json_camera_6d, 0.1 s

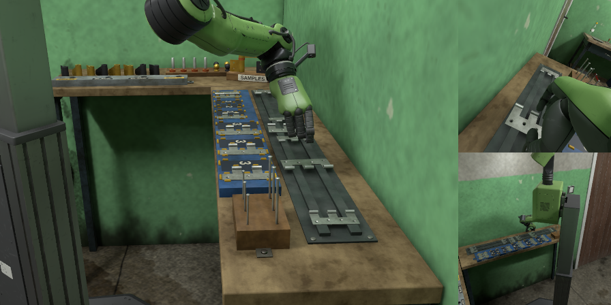R 161 -25 1003, 23 90 37, 9 36 -93, 20, tips 17 22 106, 17 72 107, 7 44 74, -10 40 66. Base. Camera 406, 0 -93 -37
{"arm": {"position": [0.161, -0.025, 1.003], "rotation": [0.968, -0.249, -0.006, 0.088, 0.361, -0.928], "gripper": 0.020, "thumb": [0.017, 0.022, 0.106], "index": [0.017, 0.072, 0.107], "middle": [0.007, 0.044, 0.074], "ring": [-0.010, 0.040, 0.066]}, "base": [0.000, 0.000, 0.000]}

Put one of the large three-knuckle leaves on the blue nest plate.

{"arm": {"position": [0.175, -0.003, 1.005], "rotation": [0.972, -0.236, 0.000, 0.089, 0.365, -0.927], "gripper": 0.020, "thumb": [0.016, 0.023, 0.106], "index": [0.017, 0.072, 0.107], "middle": [0.007, 0.044, 0.074], "ring": [-0.010, 0.040, 0.066]}, "base": [0.000, 0.000, 0.000]}
